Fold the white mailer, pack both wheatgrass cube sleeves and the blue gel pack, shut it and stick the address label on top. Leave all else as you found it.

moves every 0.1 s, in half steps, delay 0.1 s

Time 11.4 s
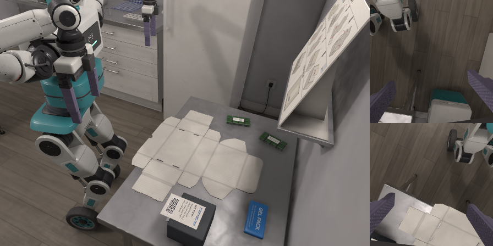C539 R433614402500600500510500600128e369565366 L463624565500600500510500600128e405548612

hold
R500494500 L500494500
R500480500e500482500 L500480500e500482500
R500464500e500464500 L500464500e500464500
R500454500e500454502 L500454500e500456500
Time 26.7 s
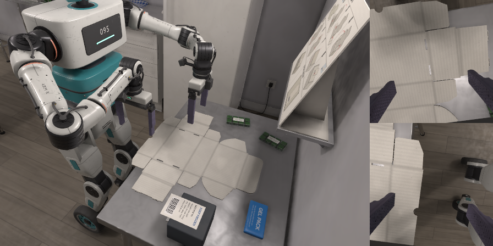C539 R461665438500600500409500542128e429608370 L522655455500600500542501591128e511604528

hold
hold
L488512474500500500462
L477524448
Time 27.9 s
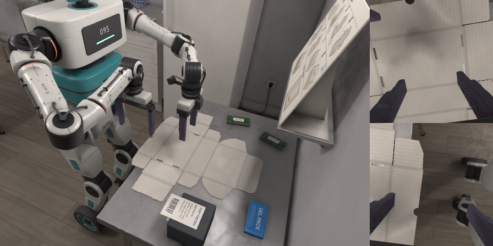C539 R461665438500600500409500542128e429608370 L512664435500600500542500591090e504607508

R500502500500500502460 L500506500
R500512500500500502460 L502530502
R502524502500500500460 L505558505
R502530502 L507572505
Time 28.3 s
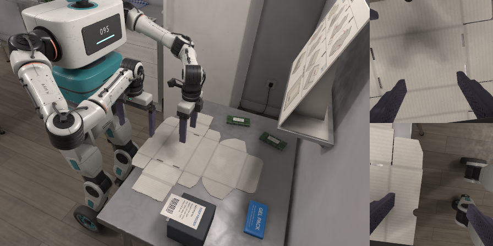C539 R461667438500600500409500542118e429609370 L513671435500600500542500591090e503610509

R502530502500500500460 L507570503
R502530502500500500460 L502554502
R502530502500500500460 L500536502
R502530502500500500460 L500528500
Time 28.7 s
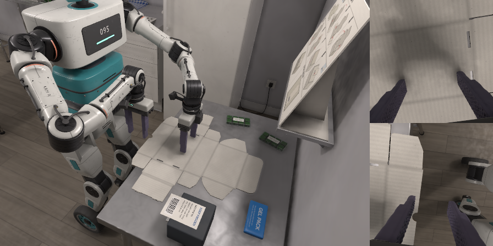C539 R462673438500600500409500542047e428612371 L513682436500600500542500591090e502615510

R504528501500500498461 L500524500
R502518500 L500524500
hold
hold
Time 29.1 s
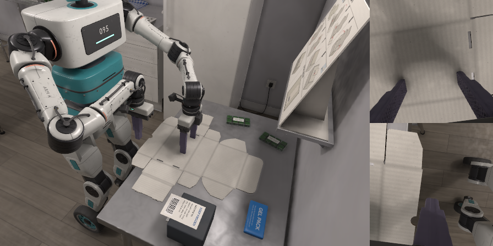C539 R462678438500600500409501542000e428614372 L513683436500600500542500591090e501616510

hold
hold
R504500497
R505500497
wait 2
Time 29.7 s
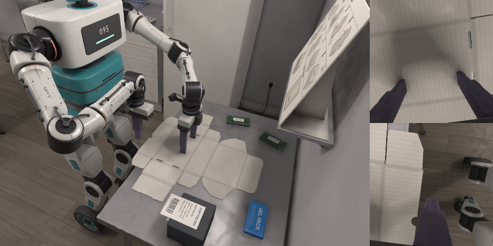C539 R462678438501600500409501542000e428614371 L513683436500600500542500591090e501616510

hold
R507516496
R511532494
R509532494
R507524494
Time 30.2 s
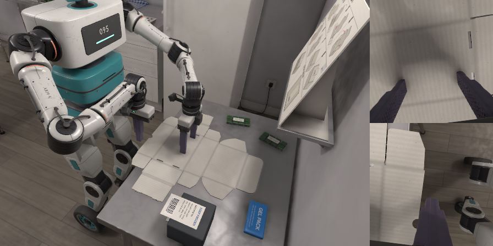C539 R463682437500600500409501542000e427616372 L513683436500600500542500591090e501616510

R509514496
R511506496
R515500493
R519498492
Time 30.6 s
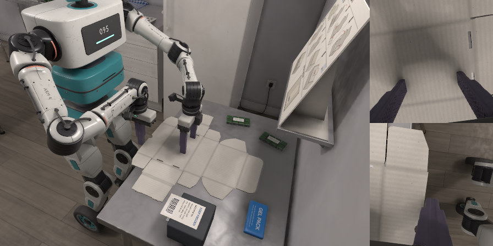C539 R465684437500600500409500542000e427616372 L513683436500600500542500591090e501616510

R517498492500500500500
R517494492
R513488495
R513482495
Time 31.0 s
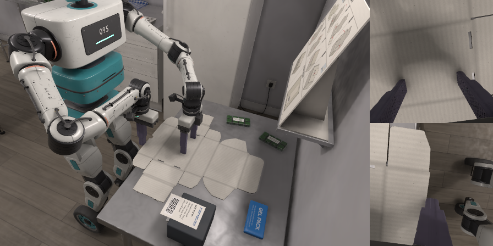C539 R466684436499600500409499542000e427616372 L514683435500600500542500591090e501616509

R517472494
R521462494
R527456490498500492500
R527458490495500487500
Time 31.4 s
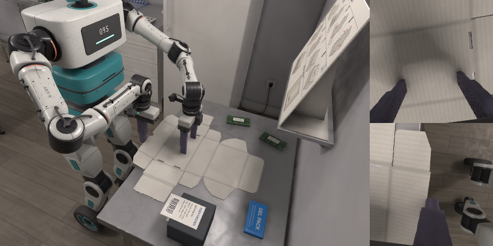C539 R467679435498600500409499542000e428613372 L514683435501600500542500591090e501616509

R504474501494502483500
R476498513494502483500
R466532515493500485500e492518500
R474556512493500485500
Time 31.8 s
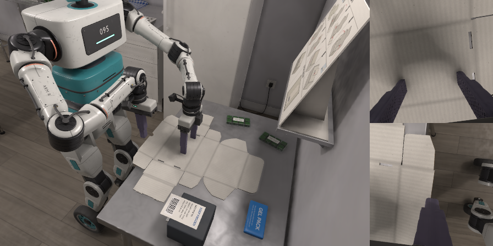C539 R466674436510599495410511542000e428613371 L514683435501600500542500591090e501616509

R487542507496500491500
hold
hold
hold
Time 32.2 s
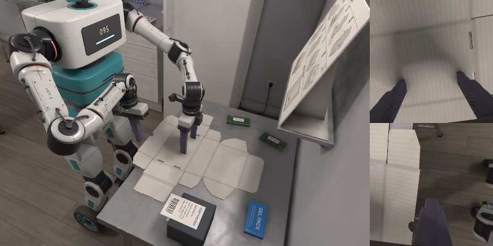C539 R463681438516598492411518541000e427616372 L514683435501600500542500591090e501616509

R518508488496498493500
R534510478492498483500
R533498481491498477500
R528480486491500475500
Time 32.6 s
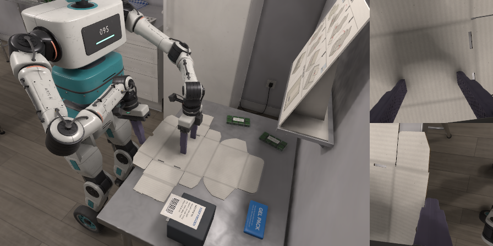C539 R467682435524597489412526540000e426616372 L514683435501600500542500591090e501616509

R537462482488500474500
R547452480488500472500
R560456475488502472500
R568468472488502474500
